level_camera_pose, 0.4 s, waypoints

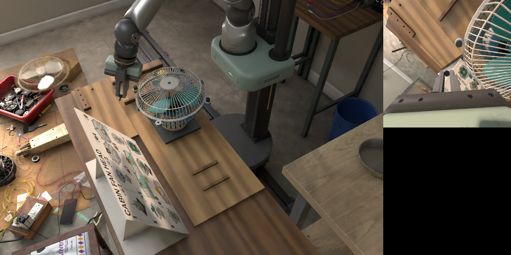R -271 771 831, -26 96 -13, 96 24 -15, 12. Base. Camera 1797, -3 76 65, 100 4 0
R432693458474596487596524485012 B500500500

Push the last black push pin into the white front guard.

R445680450481590538598515513000 B500500499
